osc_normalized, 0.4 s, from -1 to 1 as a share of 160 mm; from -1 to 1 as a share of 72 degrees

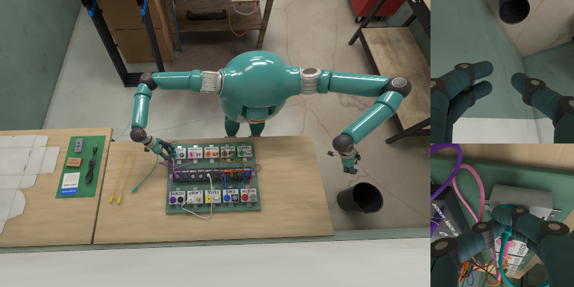R 312 -468 882, 15 51 -85, -98 -5 -21, 0, tips 0 -4 142, 12 -2 143, -12 15 147. L 448 422 1017, 19 61 -77, -87 46 15, 18, tips 0 18 145, 12 -17 146, -12 -18 147. Base. Camera 690 -234 1951, -38 1 -93, 3 100 -1

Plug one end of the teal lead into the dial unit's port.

[0.002, 0.001, 0.023, 0.000, 0.000, 0.000, 0.90, 0.000, -0.236, 0.125, 0.000, 0.214, 0.088, 0.000, 0.194, 0.086, 0.000, 0.000, 0.000, 0.000, 0.000, 0.000, 0.71, 0.000, 0.000, 0.000, 0.000, 0.000, 0.000, 0.000, 0.000, 0.000, 0.000, 0.000, 0.000]
